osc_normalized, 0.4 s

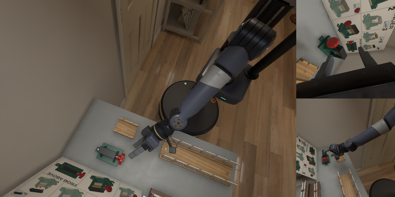R 720 -157 177, 77 -33 -55, 62 17 76, 66. Camera 782 -117 859, -38 -17 -91, -57 82 9

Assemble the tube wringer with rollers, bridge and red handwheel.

done
